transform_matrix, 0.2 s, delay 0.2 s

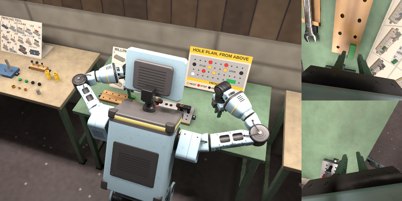R 381 -342 166, 0 0 -100, -84 -55 0, 28. L 465 264 76, 0 0 -100, 100 1 0, 36. Base. Camera -774 -371 1468, 64 25 -73, 33 -94 -4
right matrix: 0.549 -0.836 0.001 0.381 -0.836 -0.549 -0.004 -0.342 0.004 0.001 -1.000 0.166; gripper: 0.028
left matrix: -0.007 1.000 0.003 0.465 1.000 0.007 -0.004 0.264 -0.004 0.003 -1.000 0.076; gripper: 0.036
base: 0.000 0.000 0.000

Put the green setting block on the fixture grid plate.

left matrix: -0.007 1.000 0.004 0.465 1.000 0.007 -0.003 0.262 -0.003 0.004 -1.000 0.058
